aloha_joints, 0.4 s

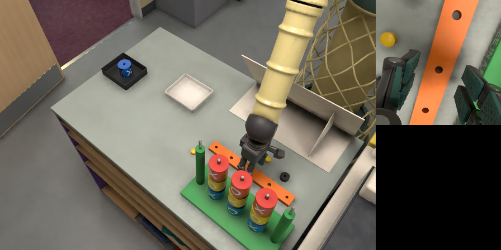R joints 108 -5 0 76 2 -32 -77, 860 -161 53, 0 0 -100, 98 -18 0, 58. Torso joints 819. Camera 1402 -38 1045, -48 -32 -82, -52 85 -3
[1.883, -0.085, 0.007, 1.322, 0.039, -0.559, -1.344, 0.52, 0.819]

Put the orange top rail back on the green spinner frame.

[1.830, -0.085, 0.005, 1.285, 0.032, -0.540, -1.339, 0.52, 0.819]
